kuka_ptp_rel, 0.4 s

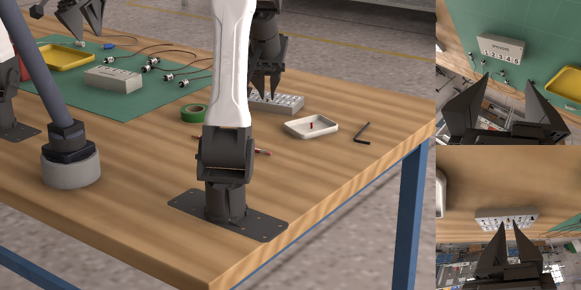R joints 28 20 103 27 92 3, 444 -101 857, 46 21 -86, -41 91 0, 18. L joints -20 0 107 59 65 -17, 351 343 938, 35 -32 -88, 7 95 -31, 75. Camera -702 -936 1398, 69 59 -42, 64 -77 -3

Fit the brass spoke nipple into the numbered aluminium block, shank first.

R: PTP_REL {A1 0.10, A2 0.19, A3 0.55, A4 -0.70, A5 0.05, A6 0.07}
